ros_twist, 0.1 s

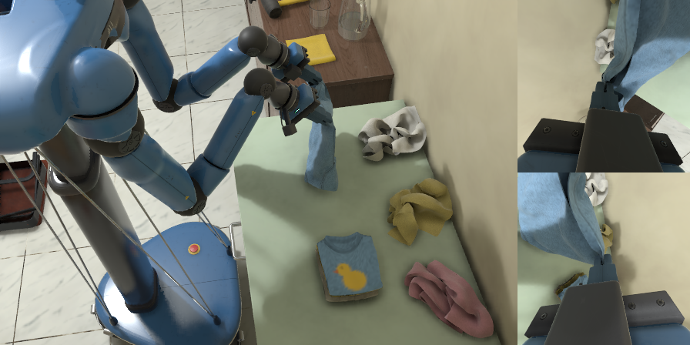R 534 4 1117, 73 1 -68, 68 -2 73, 3. L 537 153 1118, 73 0 -68, -68 -1 -73, 3. Base. Camera 297 -898 2172, 4 58 -81, 99 -13 -5

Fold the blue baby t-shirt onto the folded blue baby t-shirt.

right_twist: {linear: {x: 0.046, y: -0.027, z: 0.134}, angular: {x: -0.03, y: -0.23, z: -0.05}}
right_gripper: {position: 0.001}
left_twist: {linear: {x: 0.044, y: -0.029, z: 0.132}, angular: {x: 0.00, y: -0.22, z: 0.00}}
left_gripper: {position: 0.000}
cmd_vel: {linear: {x: 0.000, y: 0.000}, angular: {z: 0.00}}
